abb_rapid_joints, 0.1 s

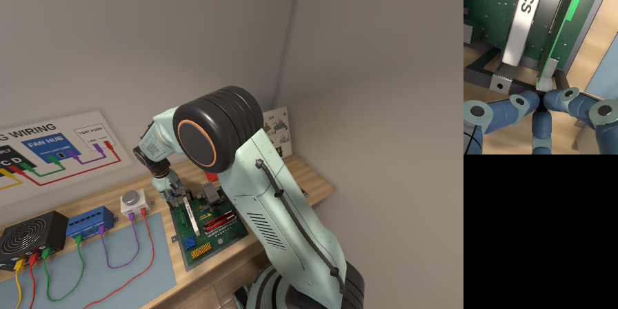R joints -26 31 94 -4 48 -53, 471 228 111, 0 0 -100, 16 99 0, 6, tips 0 -10 147, 11 5 146, -9 7 146. Torso joints 292. Base. Camera 43 171 697, 63 -33 -70, -47 -88 0
MoveAbsJ [-25.6,31.3,94.1,-4.2,48.5,-52.6], vmax, fine, tool0;
g_MoveTo 6.5;
Set_thumb [0.0,-10.4,146.5];
Set_index [10.7,5.5,145.9];
Set_middle [-9.3,6.6,145.9];
Set_torso [291.8];
Set_base [0.0,0.0,0.0];

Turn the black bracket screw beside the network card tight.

MoveAbsJ [-25.7,31.5,93.8,-4.2,48.7,-24.5], vmax, fine, tool0;
g_MoveTo 0.0;
Set_thumb [0.0,0.4,141.4];
Set_index [-2.0,-0.9,138.4];
Set_middle [3.3,-1.9,138.4];
Set_base [0.1,0.1,0.0];
